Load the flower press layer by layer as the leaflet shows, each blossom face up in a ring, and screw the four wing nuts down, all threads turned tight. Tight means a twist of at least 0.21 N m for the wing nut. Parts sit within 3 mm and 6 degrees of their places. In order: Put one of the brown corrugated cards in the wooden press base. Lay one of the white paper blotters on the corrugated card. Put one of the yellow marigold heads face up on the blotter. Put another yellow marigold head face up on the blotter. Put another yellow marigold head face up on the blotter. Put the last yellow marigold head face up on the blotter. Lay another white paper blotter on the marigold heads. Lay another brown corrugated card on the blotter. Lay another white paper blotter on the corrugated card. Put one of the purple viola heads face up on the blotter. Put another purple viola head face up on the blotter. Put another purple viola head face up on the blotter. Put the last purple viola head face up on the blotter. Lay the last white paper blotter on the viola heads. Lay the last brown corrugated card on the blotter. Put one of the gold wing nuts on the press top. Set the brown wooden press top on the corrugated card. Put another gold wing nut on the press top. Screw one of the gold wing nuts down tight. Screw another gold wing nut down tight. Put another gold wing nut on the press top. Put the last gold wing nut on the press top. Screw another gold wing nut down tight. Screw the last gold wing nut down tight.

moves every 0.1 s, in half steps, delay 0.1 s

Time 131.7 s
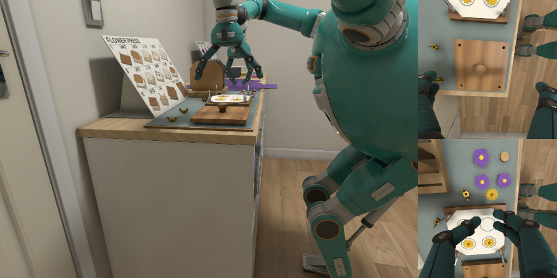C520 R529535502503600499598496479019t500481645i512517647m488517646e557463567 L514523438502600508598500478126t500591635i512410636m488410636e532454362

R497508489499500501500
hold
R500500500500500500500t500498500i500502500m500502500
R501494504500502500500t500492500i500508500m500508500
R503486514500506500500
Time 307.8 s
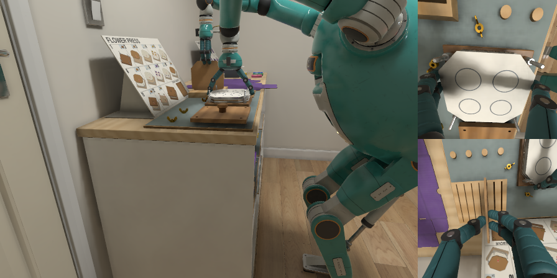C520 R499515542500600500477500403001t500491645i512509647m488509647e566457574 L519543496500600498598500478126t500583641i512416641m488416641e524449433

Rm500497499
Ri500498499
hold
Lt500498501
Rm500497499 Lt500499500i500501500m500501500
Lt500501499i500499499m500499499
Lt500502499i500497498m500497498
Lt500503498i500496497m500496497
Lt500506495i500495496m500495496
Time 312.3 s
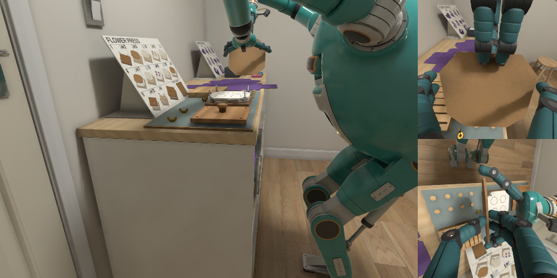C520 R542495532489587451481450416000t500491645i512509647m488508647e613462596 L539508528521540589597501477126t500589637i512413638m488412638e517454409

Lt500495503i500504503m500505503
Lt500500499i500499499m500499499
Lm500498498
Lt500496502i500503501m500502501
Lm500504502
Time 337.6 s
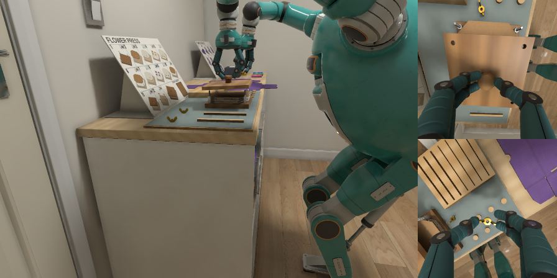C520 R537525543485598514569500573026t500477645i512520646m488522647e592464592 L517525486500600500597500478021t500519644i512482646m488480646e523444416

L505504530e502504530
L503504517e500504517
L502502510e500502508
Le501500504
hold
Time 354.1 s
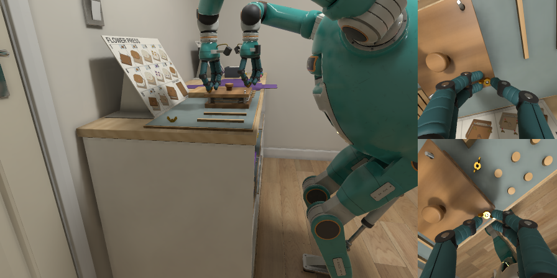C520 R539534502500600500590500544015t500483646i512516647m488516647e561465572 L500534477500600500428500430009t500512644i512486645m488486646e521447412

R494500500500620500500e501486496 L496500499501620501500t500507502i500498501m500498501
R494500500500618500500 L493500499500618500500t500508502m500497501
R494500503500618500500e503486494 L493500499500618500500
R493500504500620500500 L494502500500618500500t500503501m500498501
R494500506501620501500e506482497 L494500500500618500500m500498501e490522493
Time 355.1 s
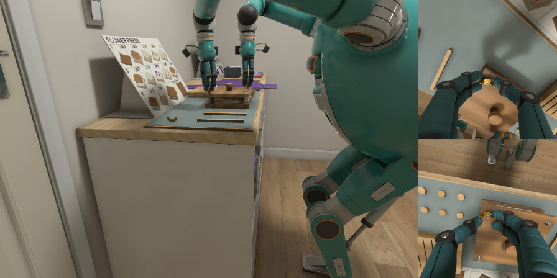C520 R537534503500600500478500402016t500483645i512516647m488516647e563457571 L497534478500600500490500600017t500519646i512484646m488483647e514461407

R503500506500620500500 L500502506500620500500t500498499e496514501
R503500506500618500500 L501500504500620500500
R504500504499620501500e510482498 L503500506501620501500t500498499
R504500501501620501500 L504500504501618501500t500498499
R504500501500618500500t500500501i500499500 L506500503500618500500m500501499
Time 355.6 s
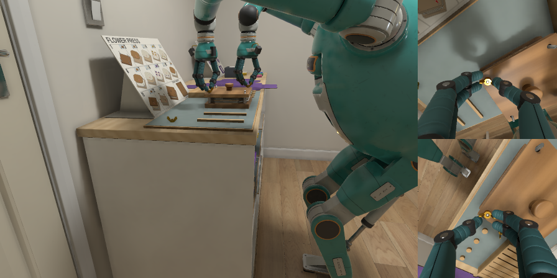C520 R538534504500600500402500478016t500483645i512516647m488516647e565452570 L498534479499600500586500552017t500517645i512484646m488483647e513466407

R504500501499618501500e508480494 L506502500500618500500e496514499
R506500500500620500500 L506500500500620500500
R504500499500592500500 L504500499501592499500
R503500500500544500500 L501502499501544499500
hold
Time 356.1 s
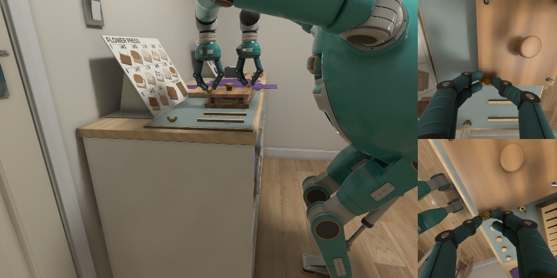C520 R539534504500600500420500560016t500483646i512515647m488516647e566449568 L499534480500600500595500468015t500517645i512484646m488484646e512469407

Ri500501500 Lt500499500
hold
R499498501500474500500 L497498500500474500500
R496494501500430500500e500504503 L494494500499430501500e506482503
R494490500500400500500 L494490500499400501500t500499500
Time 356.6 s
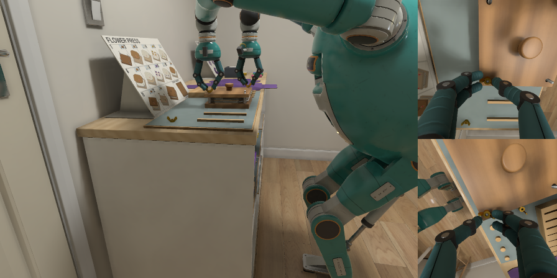C520 R539533504500600500408500539016t500483646i512516647m488516647e566449569 L498534480500600500600500492015t500516645i512484646m488484646e512468407

R496488499500392500500 L497488500500392500500t500500501
R496490499500392500500e497514506 L496492499499392499500t500501500
R494492497500394500500e496510501 L496492496499394499500t500501500e507478501
R496492496501392499500e493512502 L499490496500394500500e508474497
R500494494501390499500e492514500 L503492494500390500500e508476497
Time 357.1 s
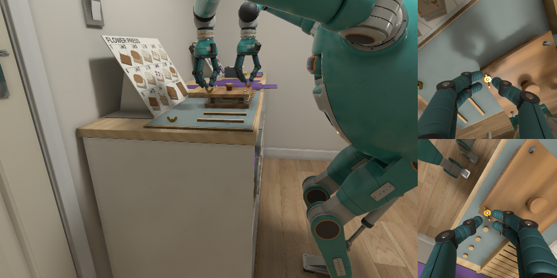C520 R538530504500600500418500442016t500483646i512516647m488516647e565453570 L497531479500600500560500580016t500517645i512484646m488484646e514462407

R503498494500388500500 L504498496500388500500
R503500494500388500500e494512503 L503498497499388499500
R503500497500388500500 L506500500499388499500
R504500499501388499500 L507500501499388501500
R506500503501388499500e499516510 L506502503499388499500
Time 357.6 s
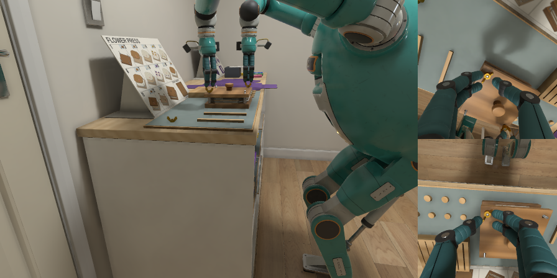C520 R539530503500600500510500401016t500483646i512516647m488516647e564457572 L499531478500600500459500591016t500517645i512484646m488484646e516457408

R506500503500388500500 L501500504499388499500
R503500503499388499500e500514508 L500500506500388500500e513474515
R500500506501386499500 L499498507499386501500
R499500507500388500500 L497500506499388499500
R496502504500388500500e499516507 L496502501499388499500
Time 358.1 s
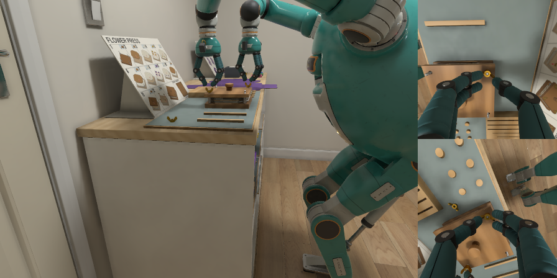C520 R539530504500600500592500461016t500483646i512516647m488516647e564462574 L499530480500600500400500508016t500517645i512484646m488484646e519451411

R496504501501392499500 L494502500500392500500
R496506499501400499500e493512499 L496506499500400500500
R496510499500410500500 L496510499500410500500
R497512500500440500500 L497510500500440500500
R500512500500476500500 L499510499500476500500
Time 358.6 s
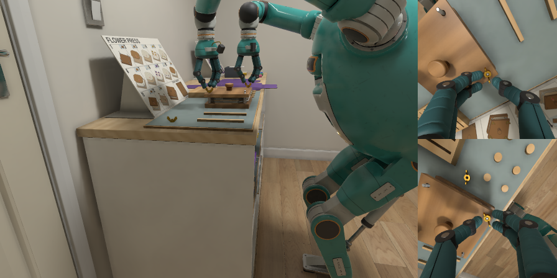C520 R538532504500600500590500543016t500483646i512516647m488516647e562466574 L498532480500600501428500431016t500517645i512484646m488484646e521447414

R500510500500510500500 L501512499500510500500
R503506500500560500500e503492500 L503508500500560500500e493510499
R504504501500600500500 L504504501500602500500
R506502500499616501500e506484497 L506502503500616500500
R507502498499618501500 L506502500500618500500
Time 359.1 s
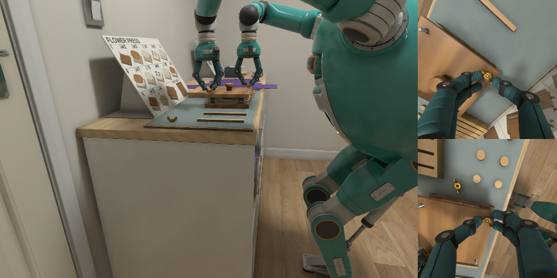C520 R539534504500600500599500483016t500482646i512516647m488516647e563464574 L498534480500600500401500485016t500517645i512484646m488484646e519451413

R507500498500620500500 L506500500501620501500
R506500497500620500500t500501499e501482493 L506500497501618501500e491518486
R504500496500618500500 L504500496500618500500
R503500494500618500500t500502499 L504500496500618500500
R500500494500618500500m500500499e498482490 L503500494501618499500e493520485
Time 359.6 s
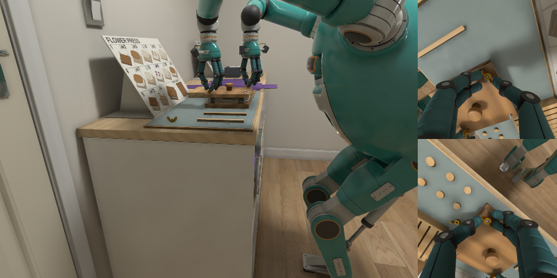C520 R540534503500600500528500404017t500482646i512516647m488516647e563461573 L500534479500600500444500583017t500518646i512483647m488484646e516458409

R500500494500618500500 L501500493503620500500t500499500i500501500
R498500493499620501500 L500500494501620501500
R497500494499620501500m500499500e500482489 L498500493500618500500e496516493
R496498496500618500500t500502499 L497500494500618500500i500502500
R494498497500618500500m500498500 L497500494501618501500t500498500
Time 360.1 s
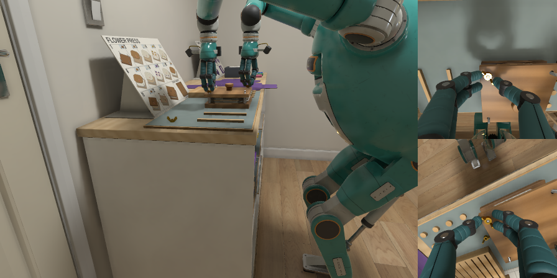C520 R540534502500600500426500433017t500482645i512516647m488517647e563456570 L500534478500600500550500587018t500518646i512483647m488484646e514462406

R493500499500620500500e503480489 L496502496501618501500t500497499
R494498497501592501500t500502500 L496500496500592500500
R500494500501504501500m500498499 L499496499500506500500i500502499e501494501
R504492501500428500500 L501492501500428500500i500501499e506480506
R506490503499396499500t500501500 L504488504500394500500i500499499e509474506
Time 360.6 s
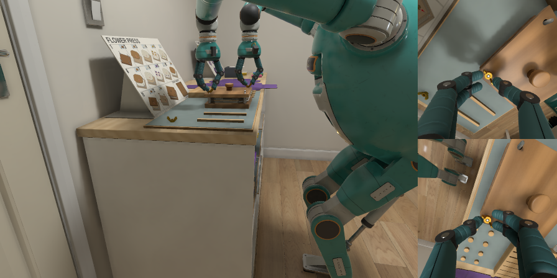C520 R539533502500600501408500462014t500484645i512516647m488515646e563453569 L499533477500600500576500565014t500516645i512485646m488484646e513463405

R506492503499388499500t500499500m500501500 L506490506499388499500t500501500i500499500
R504490504500388500500 L503490506499390499500
R503492506501390499500e502510507 L502490507500392500500
R501494504501388499500t500499500e502508507 L500494506500388500500
R501496504500386500500 L500496506499384499500
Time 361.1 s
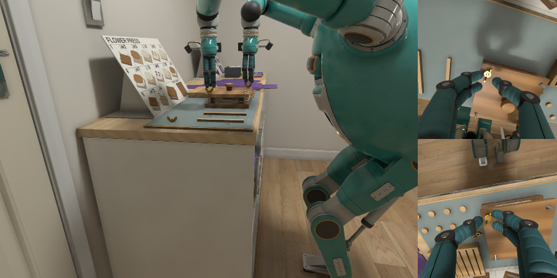C520 R540530503500600500487500401015t500483645i512516647m488516646e564457572 L500531478500600500481500598016t500517645i512484646m488484646e515458407

R500498506500384500500 L499498507499382499500e510476515
R497500506500382500500 L497500506499382501500
R496500504501380499500e496516504 L494500503499382501500
R496502504501380499500 L496502501499382499500
R494500503500382500500e499514504 L494500503500382500500e513476513
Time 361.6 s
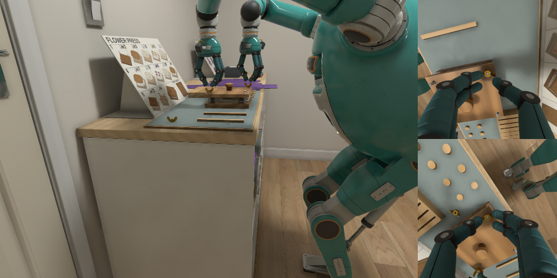C520 R539530504500600500584500445016t500483645i512516647m488516646e563462574 L499531480500600500403500526016t500517645i512484646m488484646e518452411

R494502503500382500500 L494502500500382500500
R496504501500390500500 L494502500500390500500
R496508499501400499500e493512499 L496508499499400499500
R496510499500416500500 L496512499499416499500
R497510500500450500500 L497510497500450500500
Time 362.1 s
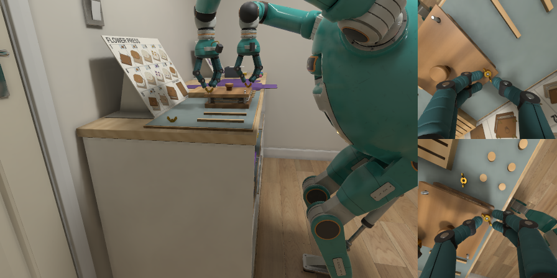C520 R538532504500600500592500538016t500483645i512516647m488516646e562466574 L498532480500600500424500435016t500517645i512484646m488484646e521448414

R500512500 L499510499
R501510499500526500500 L501510501500526500500
R503506500500576500500 L504508501500576500500e493512496
R504502501500606500500 L504502501501608501500
R507500501500616500500e507484501 L507500501501618501500
